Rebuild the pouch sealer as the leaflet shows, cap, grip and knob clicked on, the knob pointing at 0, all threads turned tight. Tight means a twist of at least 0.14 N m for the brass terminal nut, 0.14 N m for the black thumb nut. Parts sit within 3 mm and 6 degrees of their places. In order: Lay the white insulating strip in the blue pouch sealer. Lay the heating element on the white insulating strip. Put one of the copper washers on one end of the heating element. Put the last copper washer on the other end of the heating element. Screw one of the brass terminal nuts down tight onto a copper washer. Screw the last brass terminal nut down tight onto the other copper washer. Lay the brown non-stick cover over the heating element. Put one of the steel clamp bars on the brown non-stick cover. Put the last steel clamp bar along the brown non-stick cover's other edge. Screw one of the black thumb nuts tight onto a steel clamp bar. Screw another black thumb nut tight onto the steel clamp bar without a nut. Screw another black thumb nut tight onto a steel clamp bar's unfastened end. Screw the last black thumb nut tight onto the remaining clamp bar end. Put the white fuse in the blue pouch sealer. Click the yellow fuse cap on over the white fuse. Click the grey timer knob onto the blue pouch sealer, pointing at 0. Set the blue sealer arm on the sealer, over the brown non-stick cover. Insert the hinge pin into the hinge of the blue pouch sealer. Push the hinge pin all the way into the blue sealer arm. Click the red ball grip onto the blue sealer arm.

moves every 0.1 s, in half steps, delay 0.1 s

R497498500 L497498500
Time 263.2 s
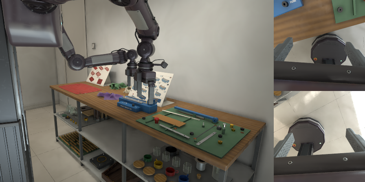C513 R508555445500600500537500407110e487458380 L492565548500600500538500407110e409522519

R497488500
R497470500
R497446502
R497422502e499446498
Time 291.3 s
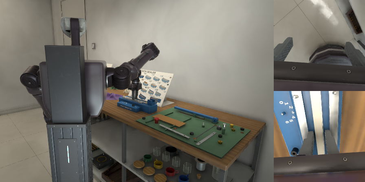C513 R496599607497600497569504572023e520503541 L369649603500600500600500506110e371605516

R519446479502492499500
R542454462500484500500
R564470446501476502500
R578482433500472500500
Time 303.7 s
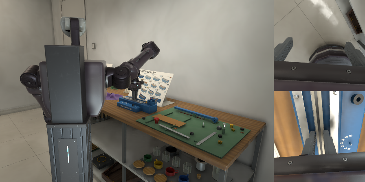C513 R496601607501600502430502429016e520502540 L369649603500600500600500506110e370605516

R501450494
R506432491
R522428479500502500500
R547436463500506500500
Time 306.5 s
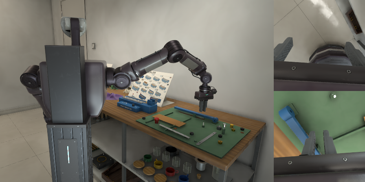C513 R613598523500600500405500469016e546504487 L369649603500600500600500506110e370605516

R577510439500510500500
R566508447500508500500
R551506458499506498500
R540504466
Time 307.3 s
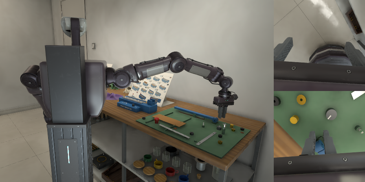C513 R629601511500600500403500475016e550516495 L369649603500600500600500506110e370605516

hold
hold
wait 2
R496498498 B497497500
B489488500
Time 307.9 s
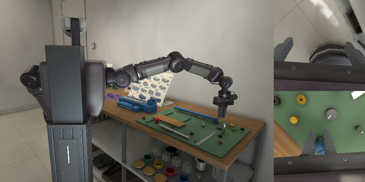C513 R630600510501600500403501475016e551516494 L369649602500600500600500506110e371605516

B478477500
B469468500
B465463500
B466464500
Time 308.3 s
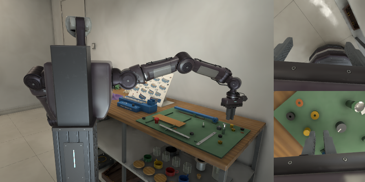C513 R643601499501600500403501475016e564517483 L383648591500600500600500506110e384605504

B471470500
B480479500
B491491500
hold
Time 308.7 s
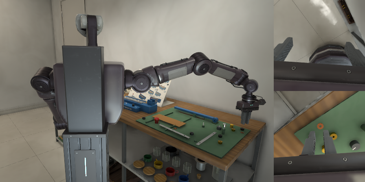C513 R654601490500600500403500475016e574516474 L393648582500600500600500506110e394605496

hold
hold
hold
hold
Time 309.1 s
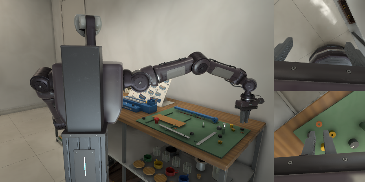C513 R652601491501600500403501475016e574516475 L392649583500600500600500506110e394605496

hold
hold
hold
hold
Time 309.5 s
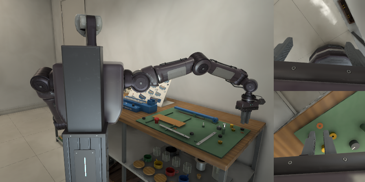C513 R653601491501600500403501475016e574516475 L392649583500600500600500506110e394605496

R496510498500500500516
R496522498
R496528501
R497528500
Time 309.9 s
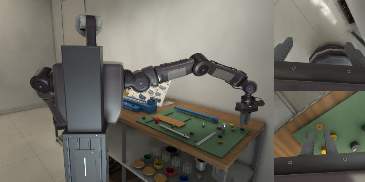C513 R652605491500600500403500475033e574518475 L392649583500600500600500506110e394605496

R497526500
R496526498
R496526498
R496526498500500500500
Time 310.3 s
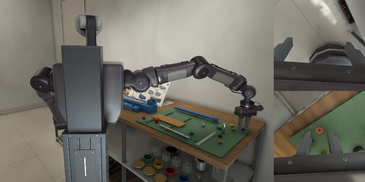C513 R652612491500600500403500475032e575522475 L392649583500600500600500506110e394605496

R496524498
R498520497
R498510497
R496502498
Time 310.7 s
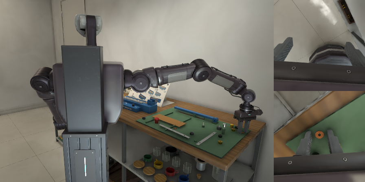C513 R652616491500600500403500475032e576525475 L392649583500600500600500506110e394605496

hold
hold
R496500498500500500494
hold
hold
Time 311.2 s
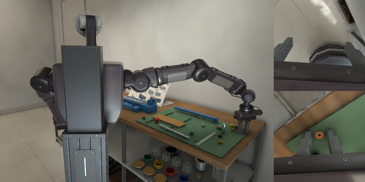C513 R652616491500600500403500475032e576525475 L392649583500600500600500506110e394605496

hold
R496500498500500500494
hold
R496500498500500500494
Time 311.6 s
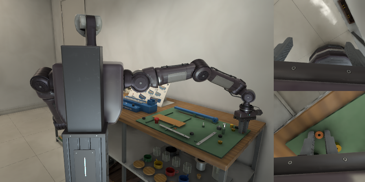C513 R652616491500600500403500475020e576525475 L392649583500600500600500506110e394605496

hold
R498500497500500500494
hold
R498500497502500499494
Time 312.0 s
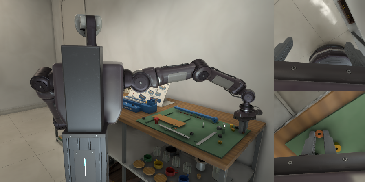C513 R652616491500600499403500474016e576525475 L392649583500600500600500506110e394605496

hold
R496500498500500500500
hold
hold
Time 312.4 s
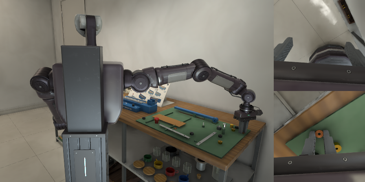C513 R652616491500600500403500474016e576525475 L392649583500600500600500506110e394605496

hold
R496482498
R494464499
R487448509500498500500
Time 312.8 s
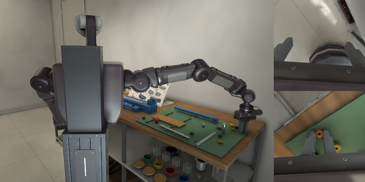C513 R652614491500600500403500474016e575522475 L392649583500600500600500506110e394605496

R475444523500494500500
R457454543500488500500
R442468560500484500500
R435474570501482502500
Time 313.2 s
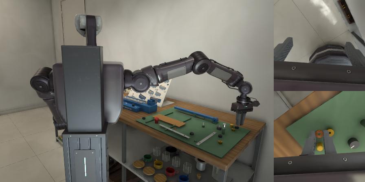C513 R644603501501600500406500467016e572511473 L392649583500600500600500506110e394605496

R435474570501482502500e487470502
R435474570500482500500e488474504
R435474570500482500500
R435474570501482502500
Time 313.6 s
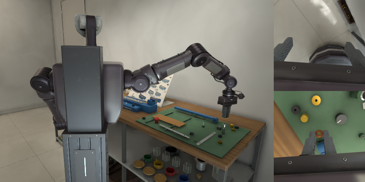C513 R631599515500600500410500455016e569503473 L392649583500600500600500506110e394605496

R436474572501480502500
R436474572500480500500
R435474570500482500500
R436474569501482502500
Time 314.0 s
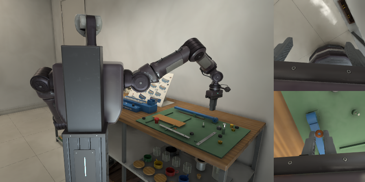C513 R617593531500600499418500443016e565498478 L392649583500600500600500506110e394605496

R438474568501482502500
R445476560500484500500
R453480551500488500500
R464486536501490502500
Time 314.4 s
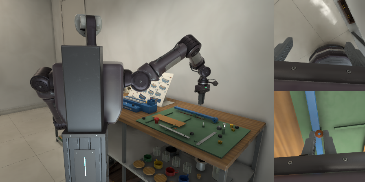C513 R604588546500600499427500432016e562495485 L392649583500600500600500506110e394605496

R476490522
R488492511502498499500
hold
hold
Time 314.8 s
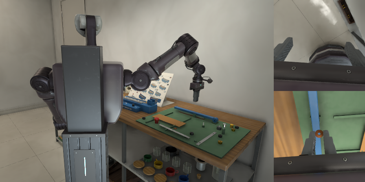C513 R601587550500600500428500430016e561494486 L392649583500600500600500506110e394605496

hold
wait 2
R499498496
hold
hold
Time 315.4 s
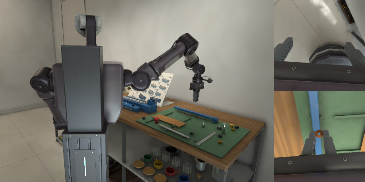C513 R601587549500600500428500430016e561494486 L392649583500600500600500506110e394605496

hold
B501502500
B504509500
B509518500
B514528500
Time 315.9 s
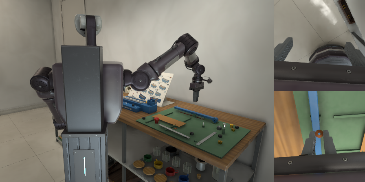C513 R599587550500600500428500430016e557494487 L390648584499600500600501506110e390605498

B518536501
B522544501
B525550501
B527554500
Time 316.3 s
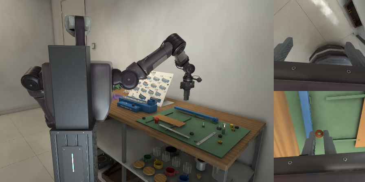C513 R581587558500600500429500430016e537494496 L372649591500600500600500507110e371605506

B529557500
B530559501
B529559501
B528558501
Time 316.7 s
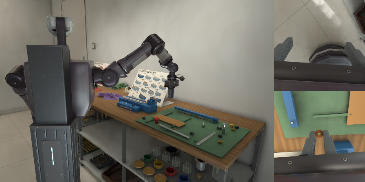C513 R554587570500600500429500430016e511494507 L346649602500600500600500507110e344605517

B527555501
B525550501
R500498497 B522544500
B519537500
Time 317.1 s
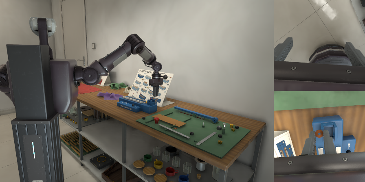C513 R527587581500600500429500430016e488494517 L319649613500600500600500507110e321605526

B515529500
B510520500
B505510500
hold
